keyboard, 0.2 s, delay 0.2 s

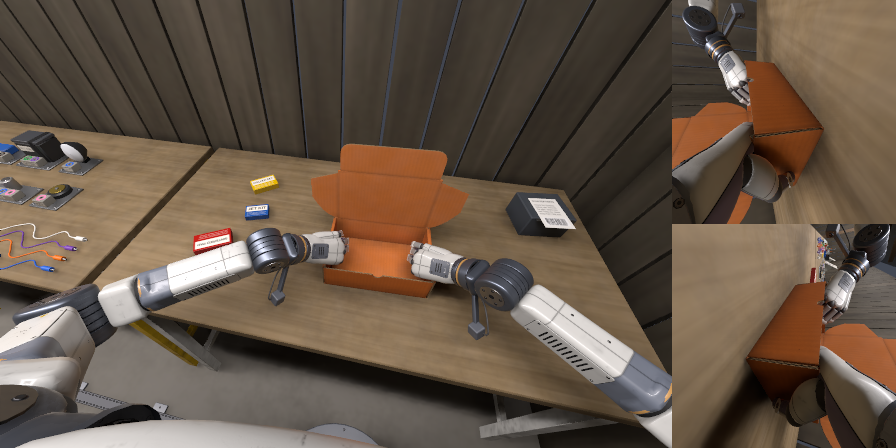R 223 568 379, 16 72 68, -98 1 22, 6, tips 13 31 124, 21 51 125, 4 52 125, -12 53 121, -27 76 109. L -10 562 419, 11 70 71, -99 1 14, 5, tips 14 -34 123, 21 -53 125, 4 -54 125, -12 -58 121, -27 -54 109. Base. Camera 592, 0 74 67, 100 0 0

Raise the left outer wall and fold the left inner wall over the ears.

R> x5 thumb 0 -1 0 index 1 1 0 middle 0 1 0 L> f7 x4 thumb 0 1 1
